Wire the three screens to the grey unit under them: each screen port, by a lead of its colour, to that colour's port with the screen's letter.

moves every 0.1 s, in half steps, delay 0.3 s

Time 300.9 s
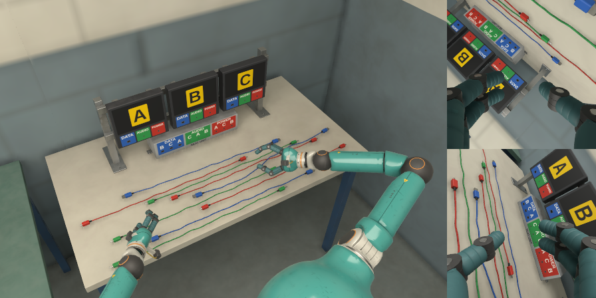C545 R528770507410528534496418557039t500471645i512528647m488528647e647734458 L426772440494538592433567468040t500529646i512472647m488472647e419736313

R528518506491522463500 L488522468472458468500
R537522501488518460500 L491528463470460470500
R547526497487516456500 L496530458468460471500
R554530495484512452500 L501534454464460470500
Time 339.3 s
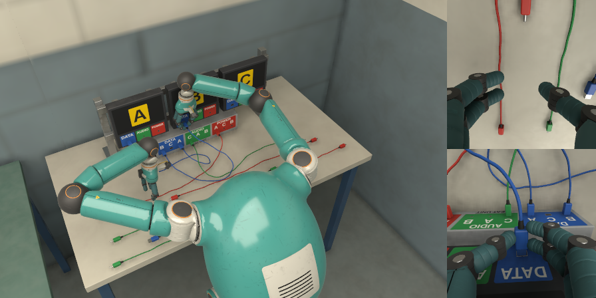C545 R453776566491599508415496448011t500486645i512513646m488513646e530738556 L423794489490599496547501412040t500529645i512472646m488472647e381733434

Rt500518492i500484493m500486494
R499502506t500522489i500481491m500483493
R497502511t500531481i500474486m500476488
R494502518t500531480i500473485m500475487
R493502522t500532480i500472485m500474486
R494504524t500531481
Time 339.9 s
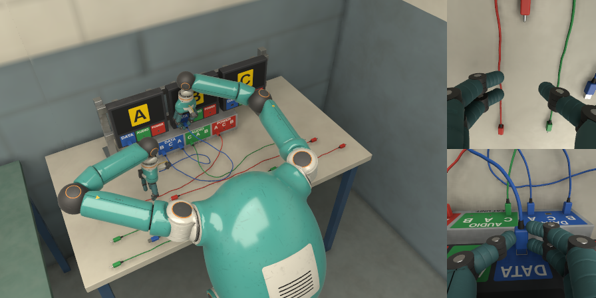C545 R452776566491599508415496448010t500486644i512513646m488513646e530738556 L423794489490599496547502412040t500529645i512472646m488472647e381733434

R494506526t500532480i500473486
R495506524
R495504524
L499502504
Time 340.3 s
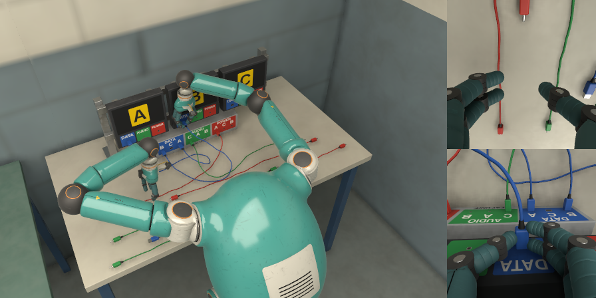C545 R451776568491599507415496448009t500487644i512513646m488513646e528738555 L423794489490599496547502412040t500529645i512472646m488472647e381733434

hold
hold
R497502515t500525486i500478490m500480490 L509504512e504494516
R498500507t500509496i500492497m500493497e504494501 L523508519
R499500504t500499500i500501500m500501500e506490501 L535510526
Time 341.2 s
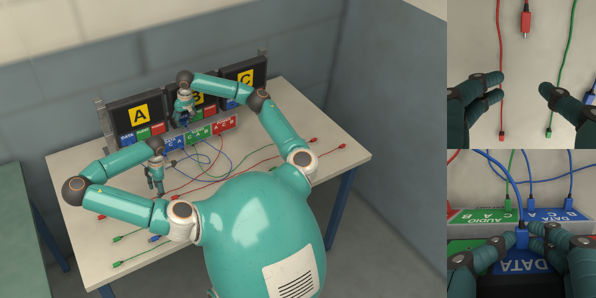C545 R451776568491599508415496448013t500485644i512515646m488515646e529737555 L429795493490599496547501412040t500529645i512472646m488472647e382733441

R565494419500522500500t500489501 L536526522
R586506422500530498500t500491501e579482520 L526524514
R602512438500536498500i500504500e588472516 L516520508
R615518472498540499500e603488516 L507512504
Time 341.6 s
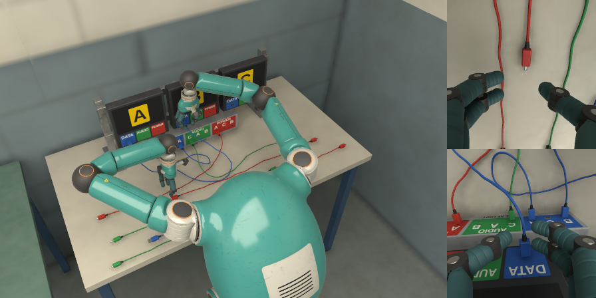C545 R458771559491599509412496454027t500478645i512522646m488522646e533735556 L439800500490599496547501412040t500529645i512472646m488472647e386735455

R623524505496540499500
R623526526496538499500t500499500
R621528532498538499500
R619526533500538498500
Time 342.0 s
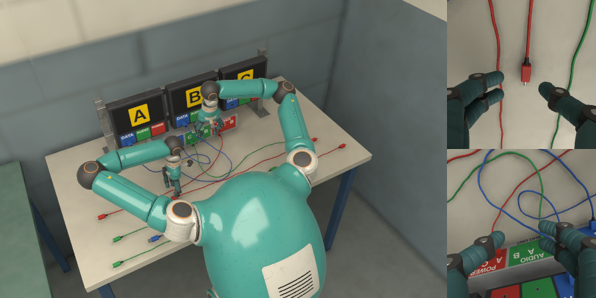C545 R481774549493599511402496479039t500472645i512527646m488528646e553732560 L442804501490599496547501412040t500529645i512472646m488472647e387737461

R621524534500538498500
R620524535497538497500e618500461
R620526535498538499500e615494448
R620526535500538498500
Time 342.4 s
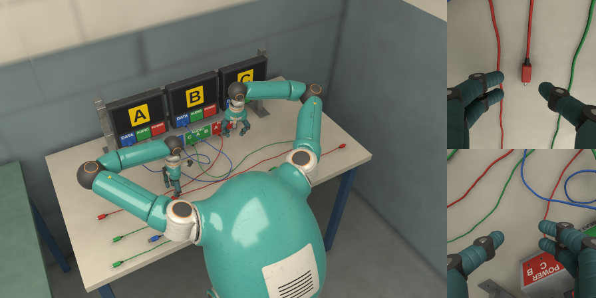C545 R508780556496599512400495508039t500471645i512527646m488528646e580735560 L442804501490599496547501412040t500529645i512472646m488472647e387737461

R620524535500538498500
R618524535500536498500
R618524535500536498500
R620524535500538498500
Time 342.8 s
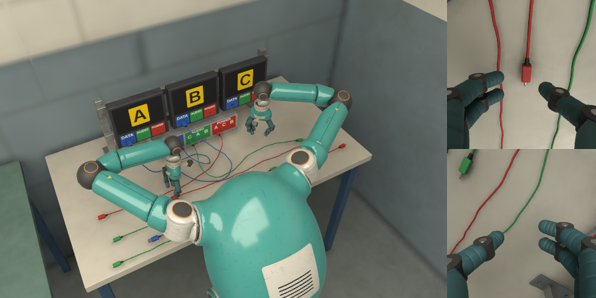C545 R535785564500599511407496537040t500471645i512527646m488528646e606734549 L442804501490599496547501412040t500529645i512472646m488472647e387737461

R620524535500538500500
R620524535500538500500
R618526535500538498500
R611530535500538498500
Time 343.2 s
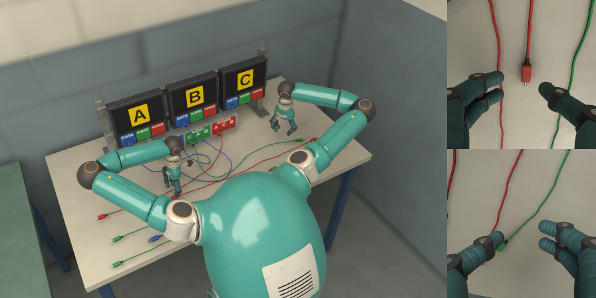C545 R561791572504599509421497561040t500471645i512527646m488528646e623732532 L442804501490599496547501412040t500529645i512472646m488472647e387737461

R602536531500536500500 L500500500
R577540522500528500500e508500484
R549538515501520498500
R520522507501512498500
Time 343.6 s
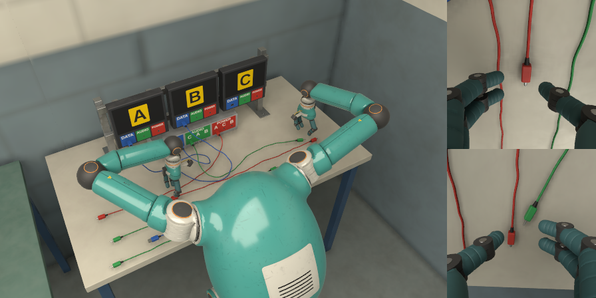C545 R587797579507600507442498582040t500471645i512527646m488528646e630728519 L442804501490599496547501412040t500529645i512472646m488472647e387737461

hold
R500500500
hold
R500502500t500504500i500496500m500497500 L502502500t500496500i500504500m500505499
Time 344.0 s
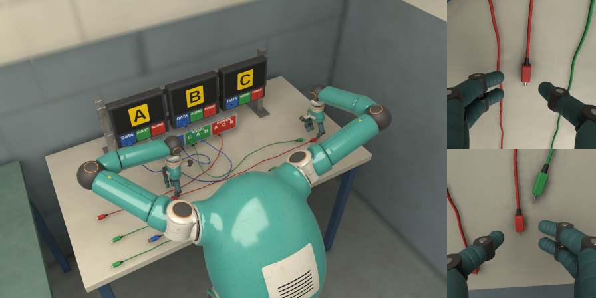C545 R596804582508599506453498588040t500471645i512527646m488528646e631728517 L442804501490599496547501412040t500529645i512472646m488472647e387737461

R500518500500498500500t500505500i500495500m500496500 L503516497i500505500
R501534498m500496500 L505532495t500496500m500505500
R501538498t500505500i500495500m500496500 L507536496500498500500t500496500i500505500m500504500
R500536500t500505500i500495500m500496500 L505532497t500496500i500505500m500504500
R500528500t500505500m500496500 L501526498t500496500i500505500m500505500
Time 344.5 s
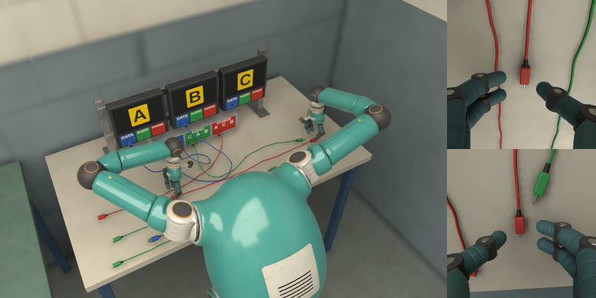C545 R596806582508599506453498588033t500475645i512524646m488525646e631728517 L443806501490599496547501412033t500525645i512475646m488475646e387738461

R500518500t500505500i500495500m500496500 L500518500t500496500i500505500m500504500
Rt500505500i500495500m500496500 Lt500496500i500505500m500504500
R500504500t500505500i500495500m500496500 Lt500496500i500504500m500505500
Rt500505500i500495500m500496500 L501502498500500498500t500496500i500504500
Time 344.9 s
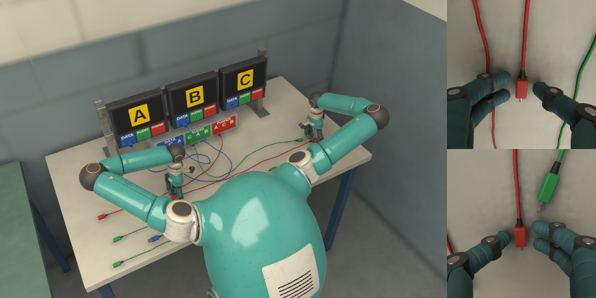C545 R596813582508599506452498588023t500480645i512519646m488521646e630729519 L443813500490599496548501412024t500521645i512481646m488480646e387742463

Rt500505500i500495500m500496500 Lt500496500i500505500m500504500
Rt500505500m500496500 L500502500500500500500t500496500m500505500
R501502498t500499500i500499500m500499500 L500502500t500496500i500504500
Rt500505498i500496499m500497499 Lt500501500i500502500m500499500
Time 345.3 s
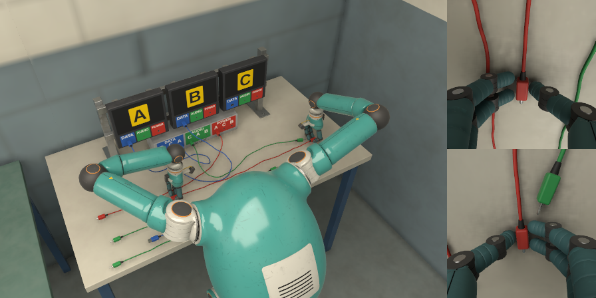C545 R596814582508599507452498588013t500486645i512515647m488516646e630729519 L443813500490599497548502412015t500516645i512484646m488485646e387743463

Rt500511495i500491497m500493497 Lt500495498i500504499m500503498
R500498500500498498500t500517492i500487495m500488496 L501500498498502500500t500489495i500508497m500508496
R496472499500488498500t500519490i500484493m500485494 L503478503498510500500t500482491i500513494m500514494
R484442500500476500500t500519490i500484493e502496491 L509452512500522500500t500481490i500516493m500516493e510468506
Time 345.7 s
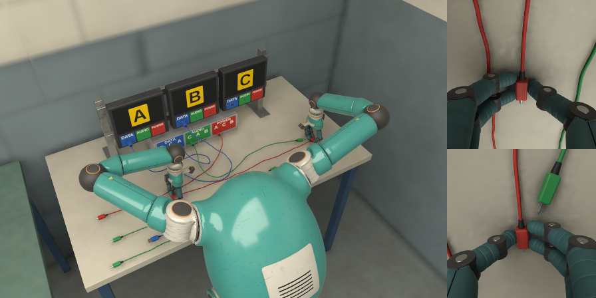C545 R596814582508599507452498588011t500487646i512514647m488515646e630729519 L443813501490599497548502412012t500515646i512486647m488486647e387743462

R453426503500466500500i500483493m500485494e499502502 L523440534500532500500
R423424506500460500500e492510525 L538444555498540500500t500487495i500511496m500511496
R417438506500458500500 L542458562498544500500t500488495m500510496
R427454505500460500500 L536472555500542500500
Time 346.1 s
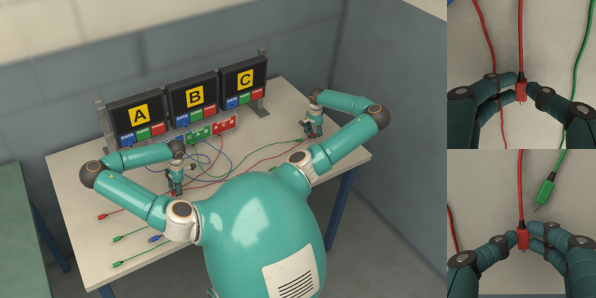C545 R594805582508599508442498581008t500489645i512514646m488514646e631729518 L445806503490599498537502407008t500513644i512487646m488488646e388739463

R457478502500474498500 L522488530500526500500
R486492501
hold
R500500500500500502500
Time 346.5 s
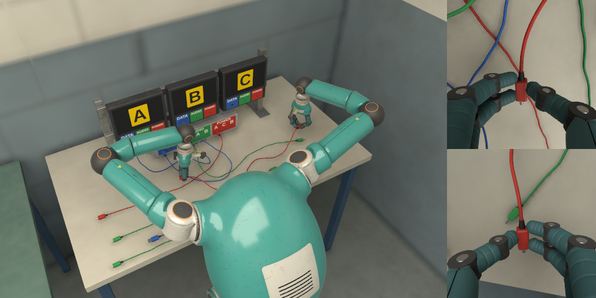C545 R577793583505599510420498560008t500489645i512514646m488514646e628731524 L453798515489599500508501400009t500513644i512487646m488488646e396735474

hold
hold
hold
B500496500
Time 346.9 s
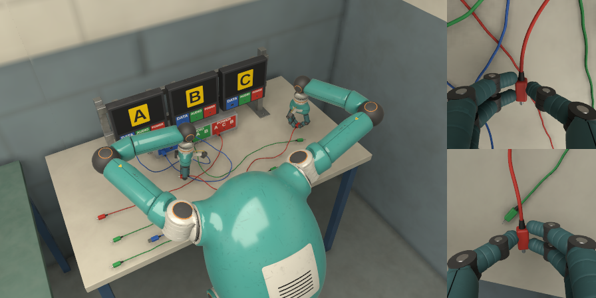C545 R576793583505599510419498559008t500489645i512514646m488514646e627731525 L454798515489599500506501400009t500513644i512487646m488488646e397735475

B500490500
B500483500
B500477500
B500472500
B500469500
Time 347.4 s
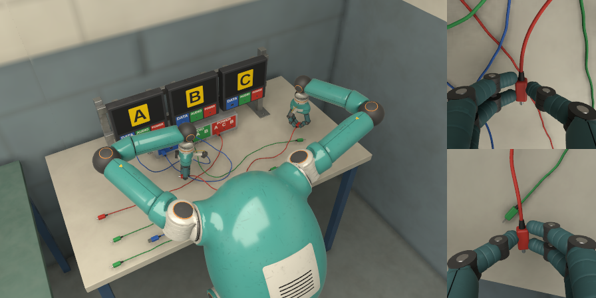C545 R578792584505599510419498559008t500489645i512514646m488514646e629731526 L455798515489599501506501400009t500513644i512487646m488488646e398735476

B500467500
B499467500
B499469500
B500473500
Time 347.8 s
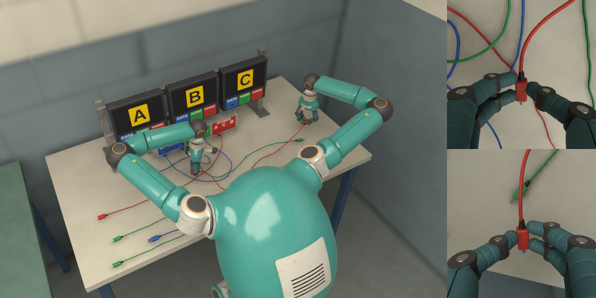C545 R588793589505599510419498559008t500489645i512514646m488514646e639731532 L465798521489599501506501400009t500513644i512487646m488488646e408735482

B500477500
B500483500
B500490500
hold
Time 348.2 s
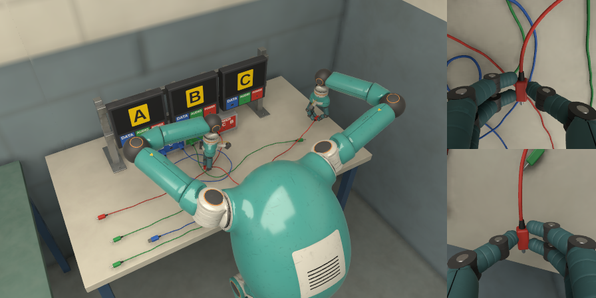C545 R601793596505599510419498559008t500489645i512514646m488514646e652731538 L478798528489599500506501400009t500513644i512487646m488488646e421735488

hold
hold
Rt500518491i500482492m500484493
hold
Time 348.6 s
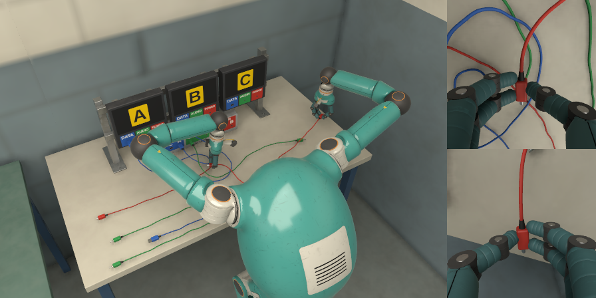C545 R605793598505599510419498559008t500489645i512514646m488514646e656731540 L483798530489599500506501400009t500513644i512487646m488488646e425735490

hold
R500500500
hold
hold
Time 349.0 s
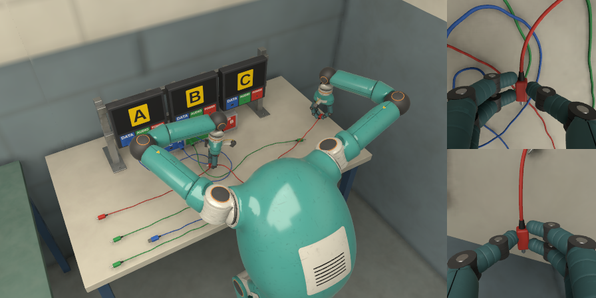C545 R605793598505599510419498559008t500489645i512514646m488514646e656731540 L482798530489599500506501400009t500513644i512487646m488488646e425735490

R481494498500482500500 L513492513500518500500
R460486495500464500500 L529486528500538500500
R439480496500458500500 L543478541500544500500
R427476495500458500500 L552474551500544500500
R418474493500460500500 L557470558500544502500
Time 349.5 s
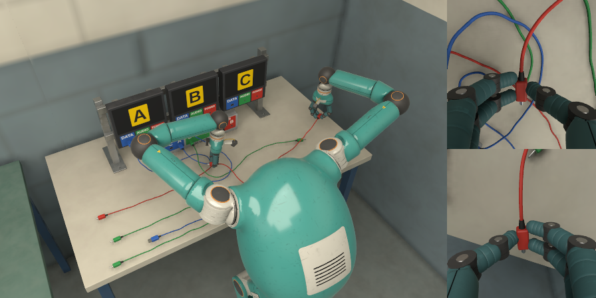C545 R602792598504599511414498551008t500489645i512514646m488514646e656731541 L484797532489599502497501400009t500513644i512487646m488488646e426735491

R414472492500460498500 L560470562500544502500
R410470493500458498500 L560476568500544500500e565490548
R410472495500458500500 L553486574500544500500
R410472495500460500500 L538504579500544500500t500487494i500512494
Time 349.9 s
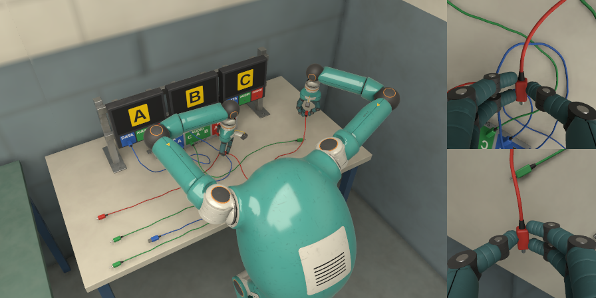C545 R586786597501599511403499522008t500489645i512513646m488514646e650733549 L496791543489599505464501407009t500513644i512487646m488488646e436734501

R410474495500460500500 L520522584500544500500t500485494i500514494m500512496
R408474504500458500500 L501538582502544500500t500483492i500515493m500514495
R410478511500458500500e425500541 L490550577502544500500t500482491i500516493m500515494
R418486520500460500500 L481554566502544500500
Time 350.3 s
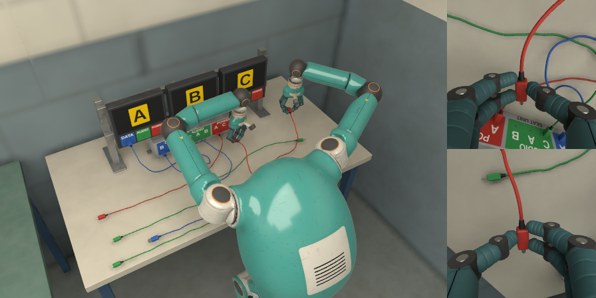C545 R565780595499599511400500491008t500489645i512513646m488514646e637735562 L506790560491599507435499424009t500513644i512487646m488488646e449734511

R430490527500462502500 L479550559502542500500m500514494e513528511
R445496530500476502500 L481542548502528500500
R461502528 L484534537502512501500t500484493i500514494m500513495
R481502517 L493518520t500486493i500513494m500512495
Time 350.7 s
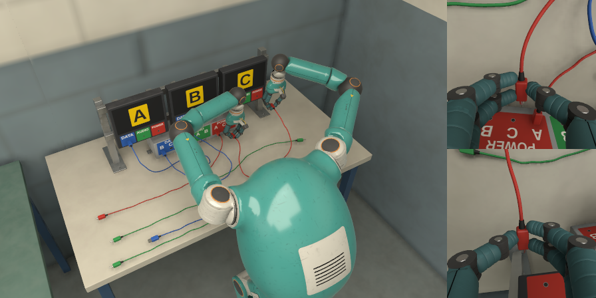C545 R546776598496599510408500460008t500489645i512514646m488514646e621736571 L503800576494599510414500450008t500513644i512488646m488488646e455743516

R495500505 L498504507500500500500t500488495i500511495m500510496
hold
hold
R495500514502500500500 L496500507
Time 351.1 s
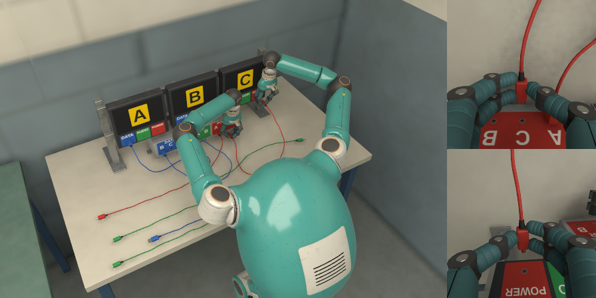C545 R539776603495599510411500454008t500489645i512514646m488514646e612737574 L501806583495599511409500458008t500513644i512488646m488488646e458747518

R488500528502498500500 L490500519500498500500
R485500530 L487500524
R486500526 L485500524
R489500521 L489500521
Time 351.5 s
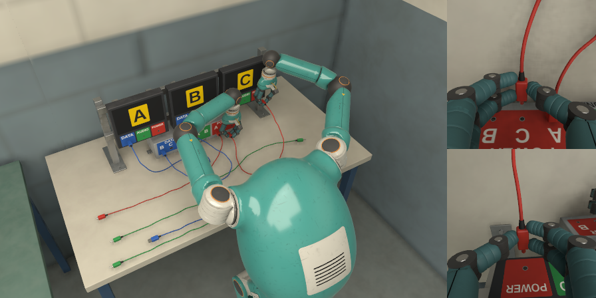C545 R539776605495599511411500454008t500489645i512514646m488514646e611737575 L500806584495599510409500458009t500513645i512488646m488488646e458747518

R492500516 L492500516
R493500514 L491500514
R492500510 L493500512
R496500507 L496500507
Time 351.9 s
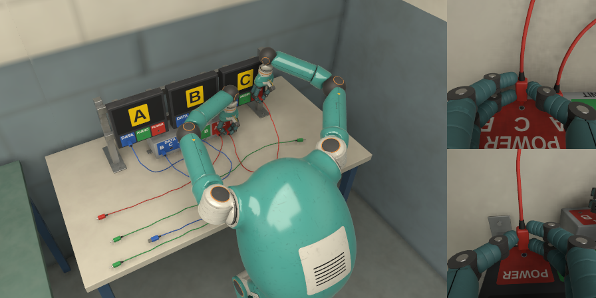C545 R536776611495599511412500453008t500489645i512514646m488514646e606738576 L497806589495599510410500457009t500513645i512488646m488488646e461748519

Lt500486494i500512495
Lt500484493i500513495m500512495
Lt500483492i500515494m500514494
Lt500482491i500516493
